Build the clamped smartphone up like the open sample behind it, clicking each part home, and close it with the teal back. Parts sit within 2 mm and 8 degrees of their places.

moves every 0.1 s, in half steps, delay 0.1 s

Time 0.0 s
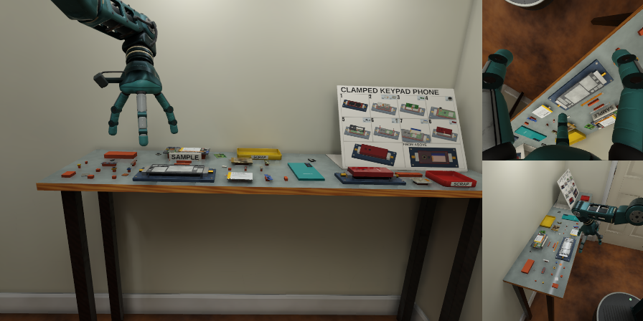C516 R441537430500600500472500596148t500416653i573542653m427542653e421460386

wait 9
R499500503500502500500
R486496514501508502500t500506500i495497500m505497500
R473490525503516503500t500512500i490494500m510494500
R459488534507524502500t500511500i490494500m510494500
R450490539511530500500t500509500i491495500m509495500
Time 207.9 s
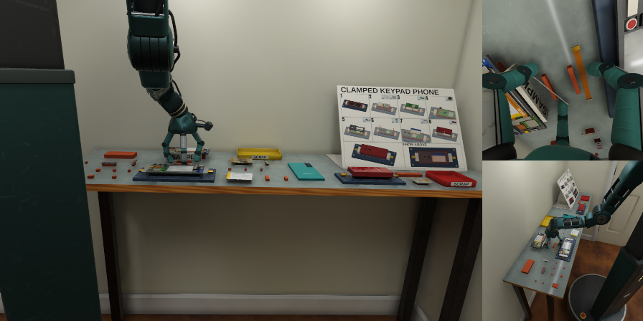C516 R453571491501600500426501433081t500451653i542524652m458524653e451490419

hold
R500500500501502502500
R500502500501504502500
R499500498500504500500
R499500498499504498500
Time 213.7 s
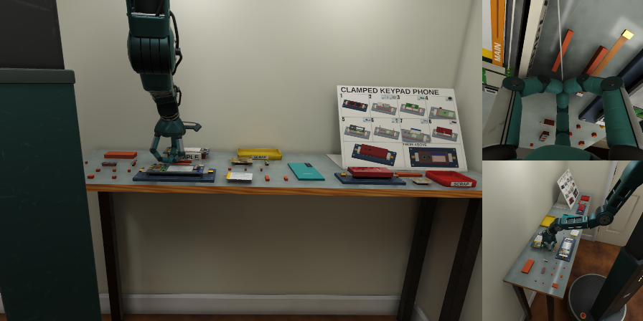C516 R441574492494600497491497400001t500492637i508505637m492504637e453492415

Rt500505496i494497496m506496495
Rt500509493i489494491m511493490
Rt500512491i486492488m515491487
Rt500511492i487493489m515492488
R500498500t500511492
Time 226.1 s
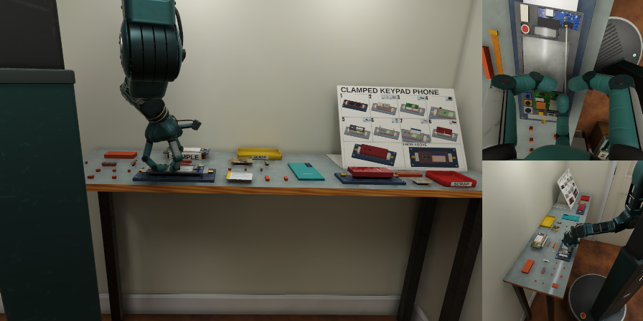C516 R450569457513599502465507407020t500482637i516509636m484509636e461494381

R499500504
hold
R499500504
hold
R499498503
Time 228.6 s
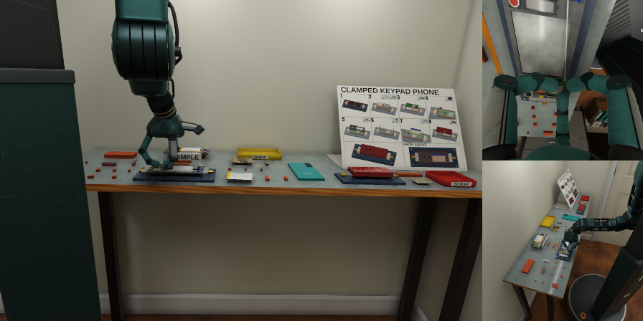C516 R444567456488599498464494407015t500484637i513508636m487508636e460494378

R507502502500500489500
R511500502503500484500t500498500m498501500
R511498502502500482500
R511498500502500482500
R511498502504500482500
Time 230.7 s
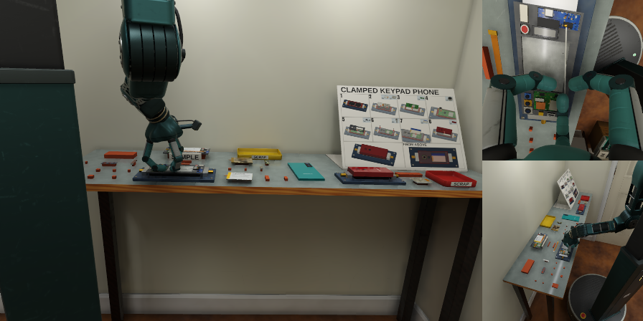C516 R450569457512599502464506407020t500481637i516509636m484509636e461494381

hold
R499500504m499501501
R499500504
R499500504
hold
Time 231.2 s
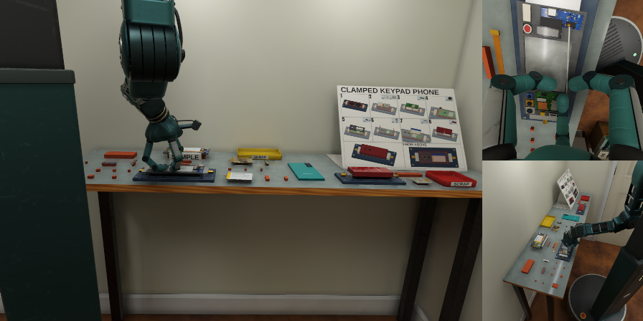C516 R450569457512599502464506407020t500481637i516509636m484509636e461494381

R501498502
R501496504
R499496504
R499494503
R498492501t500503500i498499500m502499500
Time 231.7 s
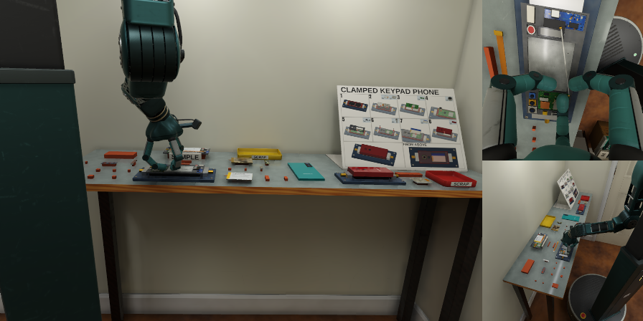C516 R450568458512599502464506407021t500481637i516509636m484509637e461494382

R497492497499500504500t500504498i496497498m505497497
R494492496499500509500t500502500i498499500m502499500
R494494496498500511500t500504498i495497497m505497497
R494494496497500514500t500500501i500500501m499500501
R492496496498500511500
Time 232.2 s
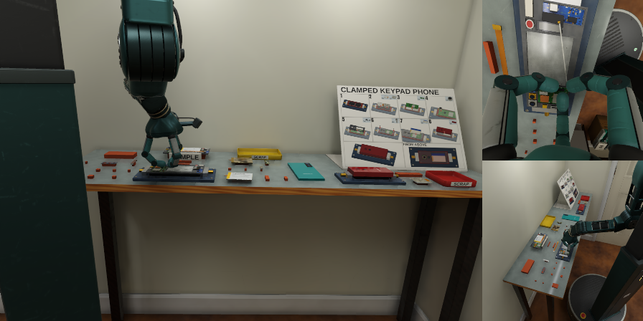C516 R448567457506600501464503407012t500486635i512507635m488507635e461494380

R492498496498500511500t500498501i502501502
R492500496498500511500
R494502496500500511500
R494504496499500509500
R494504496497500510500
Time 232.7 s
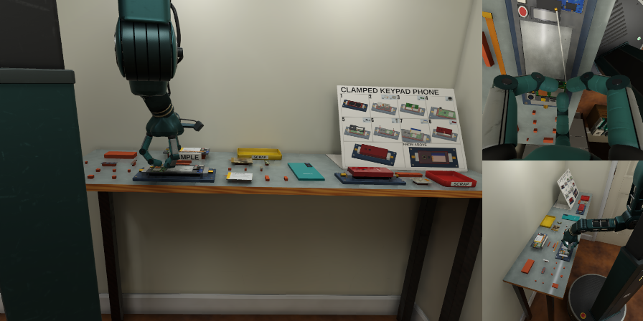C516 R446566456495600499464498407015t500484636i513508636m486508636e460494379

R495502498497500510500
R495502498499500509500
hold
hold
hold
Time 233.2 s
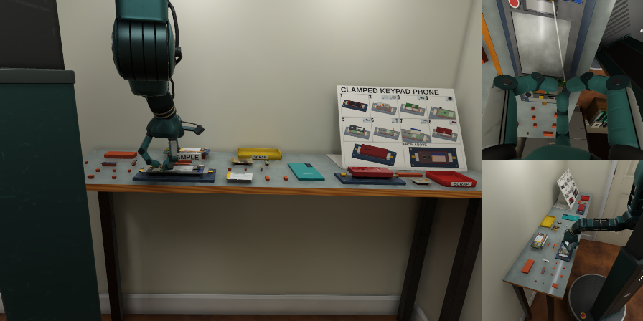C516 R445567456489599498464494407015t500484636i513508636m486508636e460494378

R499502498499496498500t500501500i499500500
R499504498501494497500t500503499i496498498m503498498
R499504498501492497500t500502500i498499500m502499500
R499504498501490496500t500502499i498499499m502499499
R499504498501490496500t500505497i494496496m506496496
R500504500502492495500t500501500i499500500m501500500
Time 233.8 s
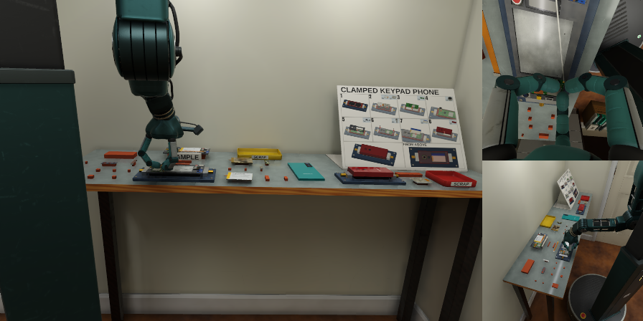C516 R445568455491600498469495405010t500486636i511506636m488507635e460494378

R501504497501492496500t500503499i495497498m504497498
R501504497501494496500t500498502i503502503m498501503
R499508498501496497500
R500512500i503502502
R500508500
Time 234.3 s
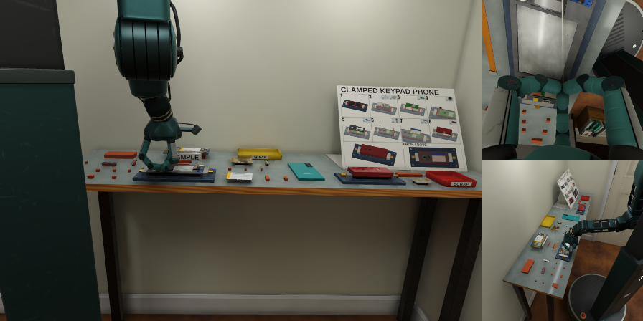C516 R445569455495600498476497403006t500488636i509505636m490506635e461494377

hold
Rt500502501i498499500m501499501
Rt500504501i496498500m503498501
hold
Rt500505500i496498500m504498501
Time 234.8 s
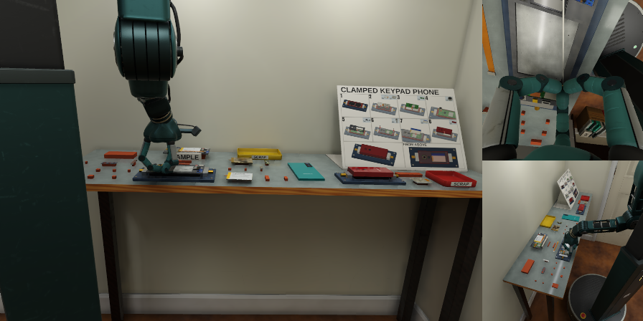C516 R445570455495600499476498403003t500490636i508505636m491505636e461494378

Rt500499500i500500499m504498501
Rt500501499i499499499m501500500
Rt500504496i494496495m504497496
Rt500509494i489494492m509495492
Rt500511493i486492489m512493490
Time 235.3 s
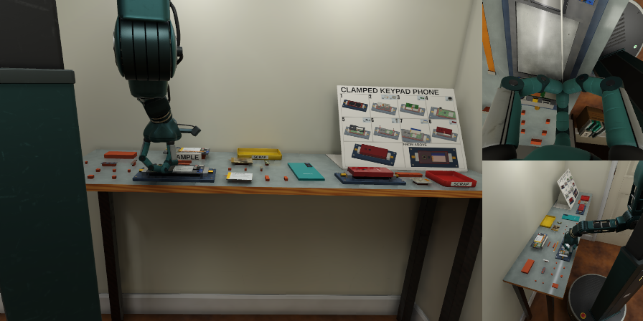C516 R444570455495600499476498403001t500491636i508505636m494504636e461494378

hold
R502500499
R502494499
R502488499
R500482500
R500480500
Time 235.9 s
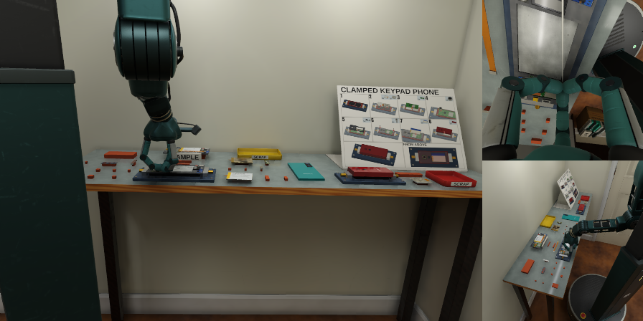C516 R445569455495600499476497403000t500491637i508505637m495503636e461494377

R500480500
R500482500
R500484500
R500490500
hold
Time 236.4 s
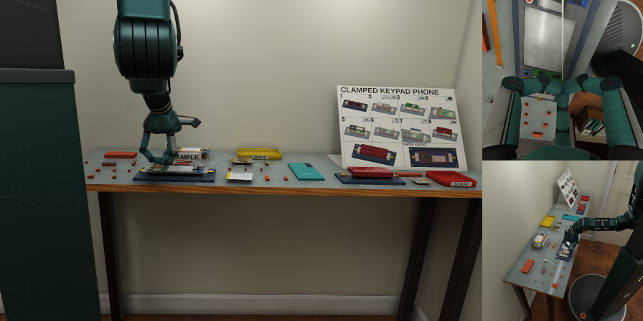C516 R445564455495600499476497403000t500491637i508505637m495503636e461493376

hold
hold
R500482500
R501466502500502500500
R503466503504514501500
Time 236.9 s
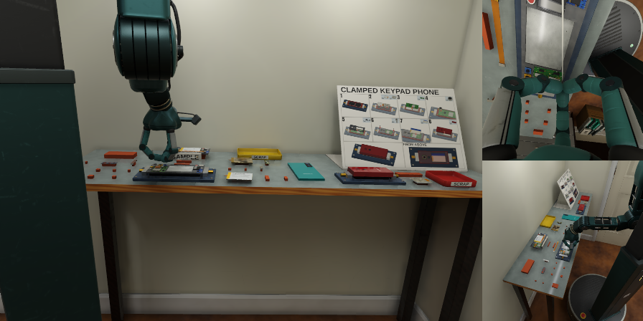C516 R445561455495600499476498403000t500491637i508505637m495503636e461493376

R505474502509528501500
R506482504513538502500
R507488506516542503500
R508492505515542505500
R508492505513540506500
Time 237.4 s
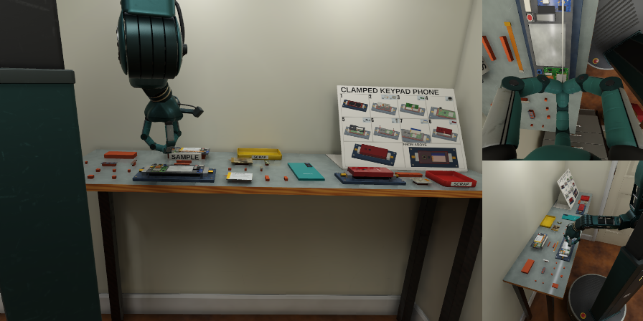C516 R446555456494599511449506414000t500491637i508505637m495503636e463493374

R508492505513538506500
R508492505513538506500
R508494505514538508500
R508494505514538508500
R508494505514536508500
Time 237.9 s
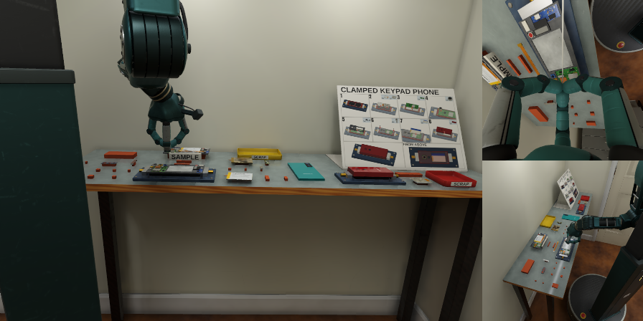C516 R449553458494597525421511439000t500491637i508505637m495503636e465493373

R509492507514536510500
R511492507513536512500
R514494508513536512500
R515494507513536512500
R516492509513536512500
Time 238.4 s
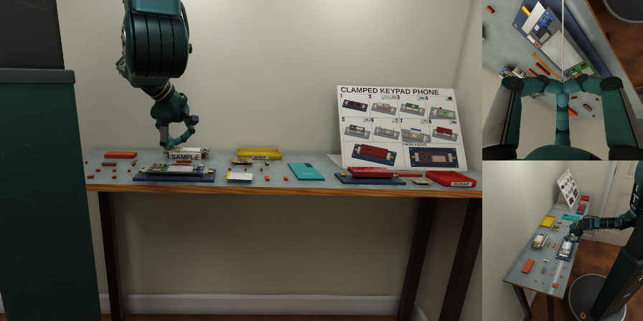C516 R452551460495592539405508470000t500491637i508505637m495503636e465493373

R516492509513534512500
R517494511515534512500
R519494510516534513500
R519494510514534514500
R521496511514534514500
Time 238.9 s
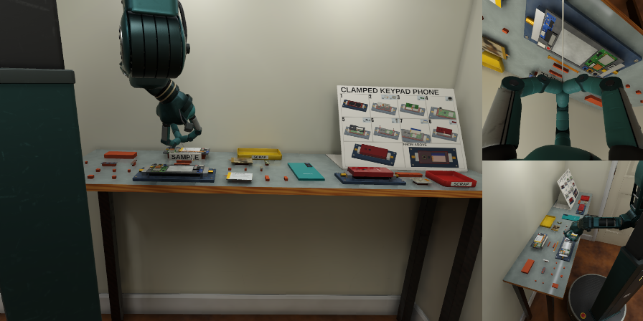C516 R457549463499586552400497502000t500491637i508505637m495503636e464493373

R524496513514532516500
R528496511514532516500
R529496511516532515500
R532498512517532517500
R535498513517530517500
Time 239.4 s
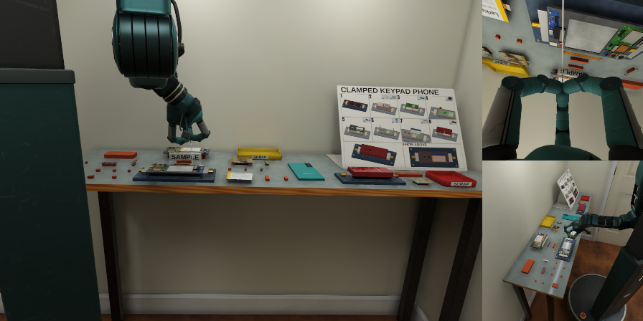C516 R464548467504578563407481530000t500491637i508505637m495503636e462493373

R538500512517530517500
R540500511517530517500
R546502511515530518500
R549502512516528520500
R555502510518528521500
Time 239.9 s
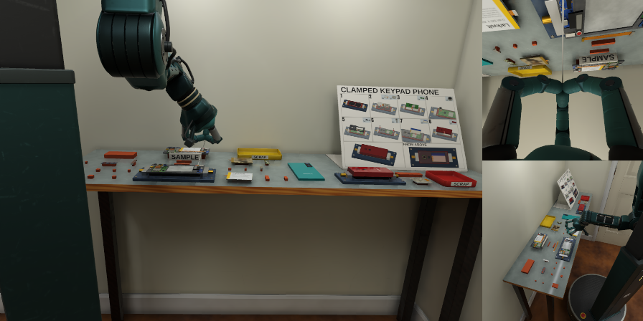C516 R475548470511569572423460550000t500491637i508505637m495503636e458493372

R558504508518526521500
R562504507518526521500
R563504505518524521500
R566506499516522522500
R565506498514520520500
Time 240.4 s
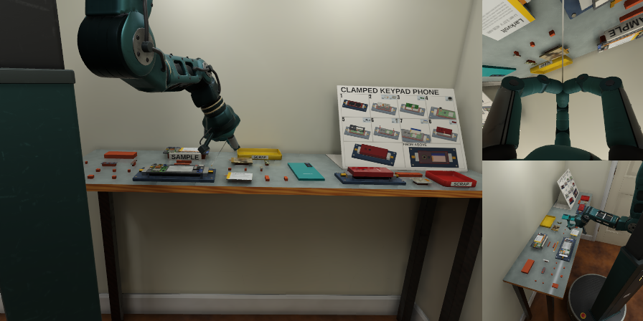C516 R491549472516558580446437556000t500491637i508505637m495503636e451493374

R564506496514518520500
R566506493516516520500
R564512489515514522500
R564514487515514522500
R565516485515512522500
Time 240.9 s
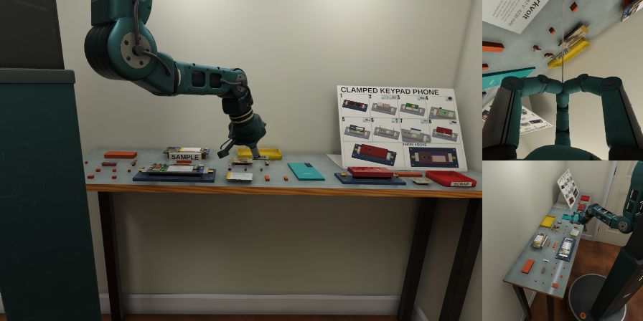C516 R509551470517550585469421553000t500491637i508505637m495503636e449494383

R564518483515510522500
R565518480515510522500
R566518478513510523500
R568518477513510525500
R564516477513508523500
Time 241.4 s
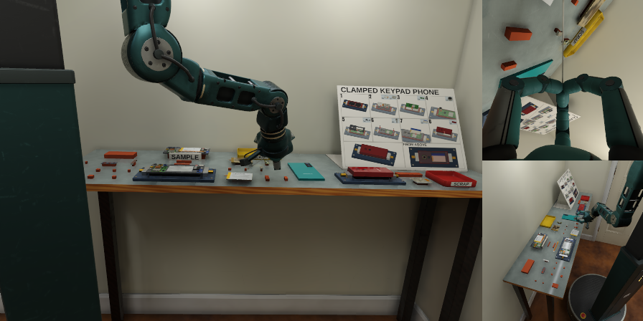C516 R527555466516541590492410543000t500491637i508505637m495503636e458495392

R539510486507504514500
R513504495502502506500
hold
hold
hold
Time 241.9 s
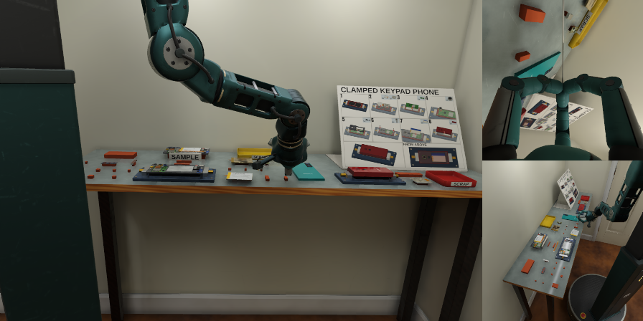C516 R534557463515538591502407538000t500491637i508505637m495503636e468494396

hold
R508512497501500502500
R513520495503500503500
R511514496503502503500
R504506499
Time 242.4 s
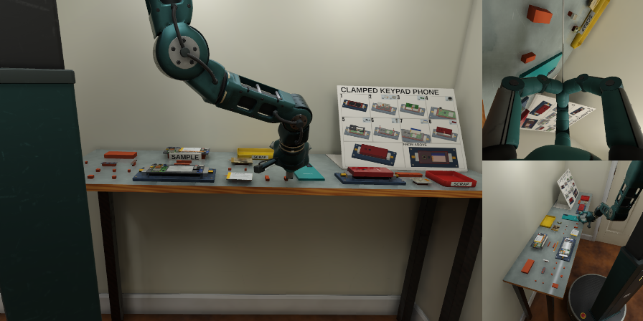C516 R535559462514537592503407537000t500491637i508505637m495503636e470494396

hold
hold
R500504500
R500510500498500501500
R500514500
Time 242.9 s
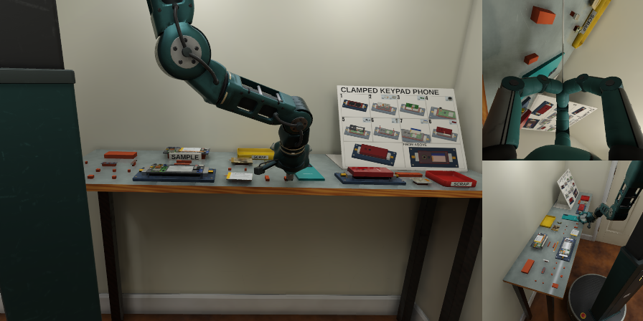C516 R535560462515537592504407537000t500491637i508505637m495503636e471494397

R501514502
R498514501
R498512501
hold
R500502500t500508495i489494492m508495493
